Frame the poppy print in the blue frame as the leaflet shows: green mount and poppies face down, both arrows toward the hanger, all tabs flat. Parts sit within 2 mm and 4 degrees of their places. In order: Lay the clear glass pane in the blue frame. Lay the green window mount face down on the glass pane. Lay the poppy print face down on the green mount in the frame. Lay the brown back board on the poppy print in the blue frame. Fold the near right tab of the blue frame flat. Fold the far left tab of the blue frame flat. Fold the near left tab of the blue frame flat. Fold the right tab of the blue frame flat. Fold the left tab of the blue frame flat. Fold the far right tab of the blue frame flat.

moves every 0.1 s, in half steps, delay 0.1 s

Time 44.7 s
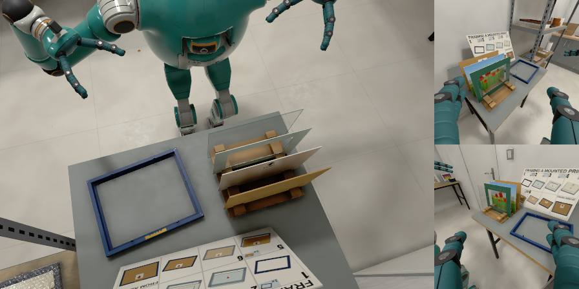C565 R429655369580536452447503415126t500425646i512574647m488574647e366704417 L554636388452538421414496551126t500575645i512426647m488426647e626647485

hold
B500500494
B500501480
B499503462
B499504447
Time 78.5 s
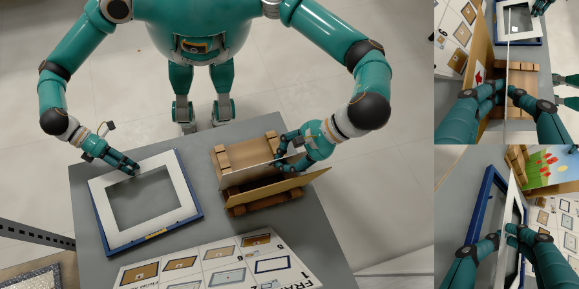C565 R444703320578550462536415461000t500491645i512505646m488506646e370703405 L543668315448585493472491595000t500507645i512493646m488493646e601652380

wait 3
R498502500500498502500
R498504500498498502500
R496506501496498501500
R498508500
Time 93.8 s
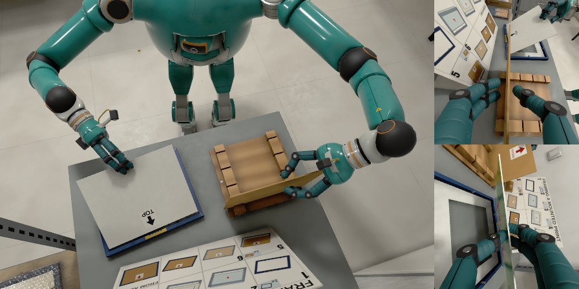C565 R445682314569533435506409460000t500494644i512507646m488507646e364695406 L547669301431571487472491595019t500518645i512482647m488483647e597656378

R500504500 Lt500495500i500506500m500506500
R500508498 Lt500495500i500506500m500506500
R500512498 Lt500495500i500506500m500506500
R500514498500500502500 Lt500495500i500506499m500506499
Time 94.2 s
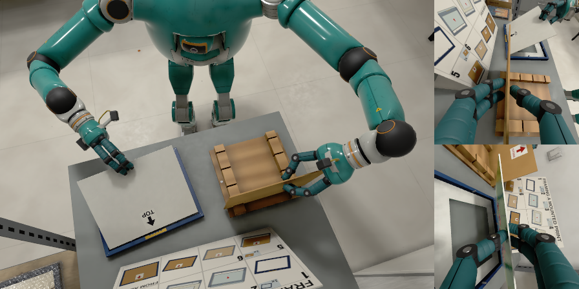C565 R445683314569533435506408460000t500494644i512507646m488507646e364695407 L547669301431571487472491595005t500512645i512490647m488490647e597656378

R500514500499500504500 Lt500499499i500502499m500501499
R500516502499500506500t500520489i500482491 Lt500494497i500505498m500505498
R501520506500500508500 Lt500485492i500511494m500511494
R498526513500496510500 Lt500478488i500517492m500517492
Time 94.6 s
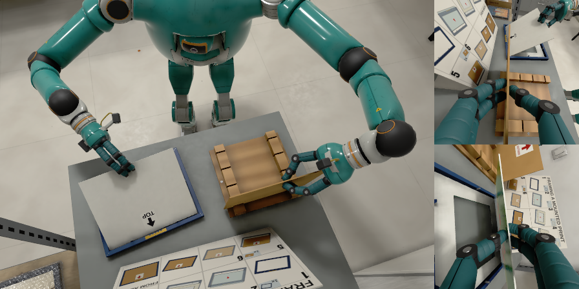C565 R445687314568535435510409460000t500494644i512507646m488507646e364696407 L547669301431571487472491595000t500510645i512493646m488493646e597656378

R496534519503494514500 Li500516492
R492540520505494517500
R492542520505494517500
R493542518505494517500
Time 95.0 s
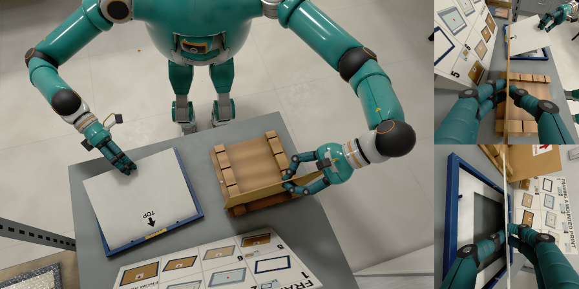C565 R444694318566544439521411459000t500494645i512507646m488507646e362694410 L547669301431571487472491595000t500509645i512494646m488494646e597656378

R494542513505496517500
R498532509503498514500
R499520506502498510500
hold
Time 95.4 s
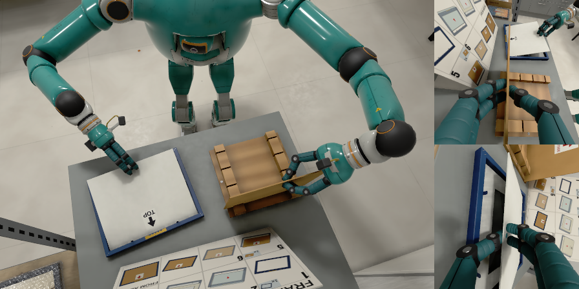C565 R443702321562552441531415458000t500493645i512506646m488506646e361693411 L547669301431571487472491595000t500509645i512494646m488494646e597656378

R500502500
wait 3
R500502500
R498506500498498500500
R498508502496498499500
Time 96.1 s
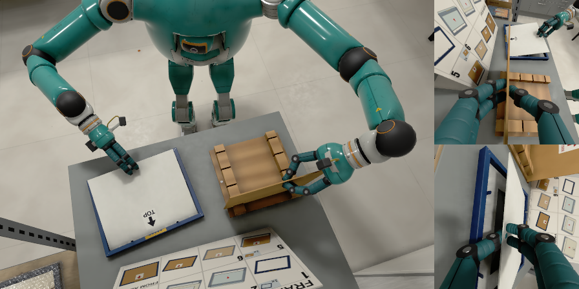C565 R443703321562553442532415458000t500492646i512506646m488506645e361692411 L547669301431571487472491595000t500509645i512494646m488494646e597656378

R500506502
R502506502498502500500
R502504502498502500500t500522487i500483492m500485493
hold
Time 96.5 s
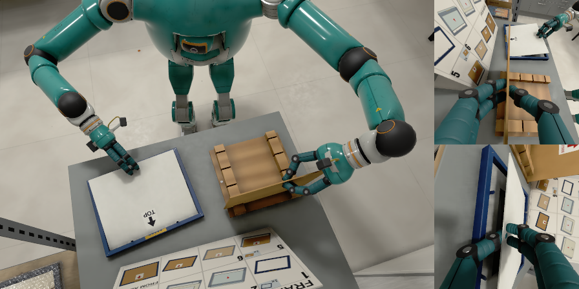C565 R443705321563551441532414460000t500492646i512506646m488506645e361694413 L547669301431571487472491595000t500509645i512494646m488494646e597656378

R500500500
R498502500
hold
R500500500500500500500
